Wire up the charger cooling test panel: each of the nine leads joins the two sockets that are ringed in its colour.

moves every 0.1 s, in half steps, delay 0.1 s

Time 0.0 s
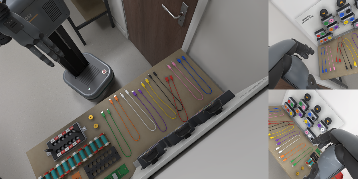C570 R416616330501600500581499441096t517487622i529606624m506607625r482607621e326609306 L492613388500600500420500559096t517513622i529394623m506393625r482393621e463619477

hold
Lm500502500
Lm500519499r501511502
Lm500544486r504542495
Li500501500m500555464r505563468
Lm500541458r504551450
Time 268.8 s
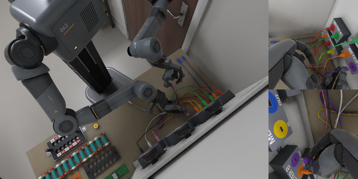C570 R544694290597503477496600495002t516537623i524556625m506555624r486543556e418663273 L531675314509572431424460449013t517474608i526434609m506456575r487460566e523653419

Le441578483
Le434572478
Le432566475
Le428560470
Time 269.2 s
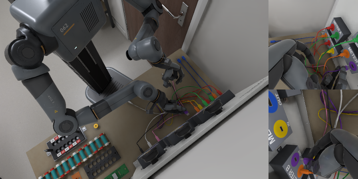C570 R544694290597503477496600495002t516537623i524556625m506555624r486543556e418663272 L531675314508572431424460449013t517474608i526434609m506456575r487460566e511668416

L499500498e424554468
Le421546465
Le435534470
hold
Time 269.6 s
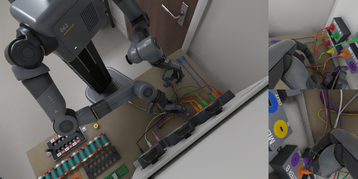C570 R544694290597503477496600495002t516537623i524556625m506555624r486543556e418663272 L531676314508572431424460449013t517474608i526434609m506456575r487460566e495679409

hold
hold
R503498498500500503500
R505498493501500504500
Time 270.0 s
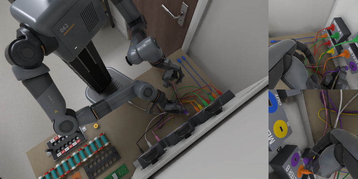C570 R544694290597503477496600495002t516537623i524556625m506555624r486543556e418663272 L531676314509572431424460448013t517474608i526434609m506456575r487460566e491681407

R507498489501500504500
R510498487502500506500
R510496487501500504500
R510498487
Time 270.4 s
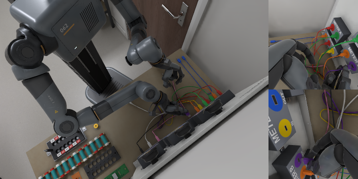C570 R546693288597507477492600496002t516537623i524556625m506555624r486543556e420661272 L531676314509572431424460448013t517474608i526434609m506456575r487460566e491681407

R507498487
R507496487
R509496485
R509496485
